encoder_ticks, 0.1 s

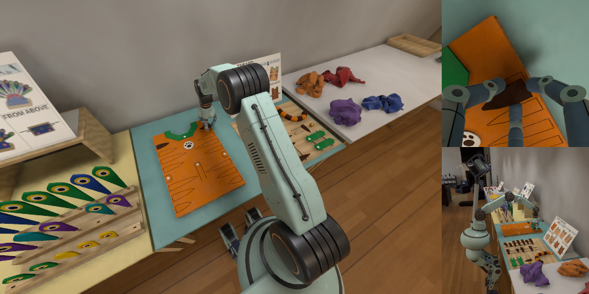R joints 3 46 70 1 54 147, 598 -37 54, 1 1 -100, -87 -49 -1, 30, tips 0 -23 147, 20 12 146, -20 12 147. Torso joints 216. Base. Head -28 55. Camera 39 176 692, 50 -27 -82, -47 -88 0
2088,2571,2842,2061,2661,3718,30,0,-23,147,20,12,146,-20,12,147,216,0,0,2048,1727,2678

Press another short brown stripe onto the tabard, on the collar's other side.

2087,2580,2847,2061,2647,3730,15,0,-19,145,17,10,145,-15,8,145,216,0,0,2048,1728,2678
